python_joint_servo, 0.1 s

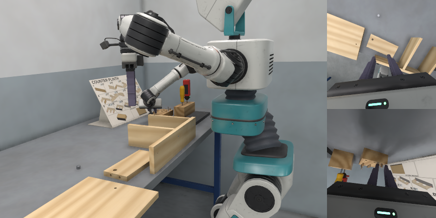R joints 89 16 -126 66 -127 91 130, 628 -352 55, 33 -80 -50, 93 38 0, 20. L joints 132 65 -110 119 -66 98 -98, 359 290 248, 0 0 -100, 49 -87 0, 44. Torso joints 316. Base. Camera -149 1071 420, 43 -88 -21, -90 -44 -3
right.servo_j([1.555, 0.283, -2.205, 1.154, -2.220, 1.584, 2.272])
right.gripper.move(0.020)
left.servo_j([2.305, 1.131, -1.912, 2.073, -1.149, 1.717, -1.704])
left.gripper.move(0.044)
torso.move(0.316)
base.move(0.000, 0.000, 0.000)

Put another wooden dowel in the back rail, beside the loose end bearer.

right.gripper.move(0.000)
